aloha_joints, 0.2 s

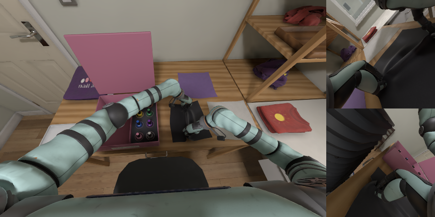R joints 13 50 -32 123 92 -79 -22, 305 -160 17, 0 0 -100, 2 100 0, 0, tips 14 38 102, 17 49 104, 4 47 104. L joints 67 0 -58 48 94 -63 -27, 474 -162 18, 0 0 -100, 2 100 0, 0, tips 14 -37 102, 16 -47 105, 3 -46 104. Torso joints 257. Base. Head -3 52. Camera 124 -6 589, 52 -3 -85, -5 -100 0
[1.163, -0.005, -1.013, 0.844, 1.633, -1.104, -0.478, 0.00, 0.014, -0.037, 0.102, 0.016, -0.047, 0.105, 0.003, -0.046, 0.104, 0.234, 0.878, -0.567, 2.146, 1.607, -1.380, -0.377, 0.00, 0.014, 0.038, 0.102, 0.017, 0.049, 0.104, 0.004, 0.047, 0.104, 0.257, 0.000, 0.000, 0.000, -0.054, 0.908]

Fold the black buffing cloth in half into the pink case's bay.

[1.176, 0.010, -1.010, 0.875, 1.640, -1.124, -0.444, 0.00, 0.015, -0.054, 0.094, 0.016, -0.034, 0.099, 0.003, -0.042, 0.102, 0.244, 0.884, -0.550, 2.173, 1.629, -1.408, -0.339, 0.00, 0.016, 0.054, 0.094, 0.016, 0.035, 0.099, 0.004, 0.041, 0.101, 0.259, 0.000, 0.000, 0.000, -0.056, 0.907]
